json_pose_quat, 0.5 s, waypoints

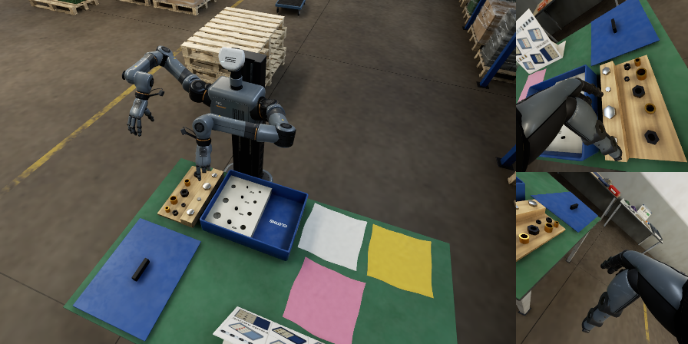R 429 -331 1059, 0 0 -100, 100 0 0, 96, tips 17 -13 122, 29 106 123, 6 107 125, -18 107 121. L 512 39 1000, -22 -14 -97, -87 -43 26, 71, tips 17 13 122, 29 -105 123, 6 -44 75, -13 -40 67. Base. Camera 1229 587 1985, -61 -23 -76, -38 92 3
{"right": {"position": [0.429, -0.331, 1.059], "rotation": [0.000, 0.707, 0.707, -0.001], "gripper": 0.096, "thumb": [0.017, -0.013, 0.122], "index": [0.029, 0.106, 0.123], "middle": [0.006, 0.107, 0.125], "ring": [-0.018, 0.107, 0.121]}, "left": {"position": [0.512, 0.039, 1.000], "rotation": [0.118, 0.842, -0.523, -0.055], "gripper": 0.071, "thumb": [0.017, 0.013, 0.122], "index": [0.029, -0.105, 0.123], "middle": [0.006, -0.044, 0.075], "ring": [-0.013, -0.040, 0.067]}, "base": [0.000, 0.000, 0.000]}

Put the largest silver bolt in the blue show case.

{"right": {"position": [0.429, -0.331, 1.060]}, "left": {"position": [0.539, 0.069, 1.012], "rotation": [-0.001, 0.915, -0.403, -0.002]}}
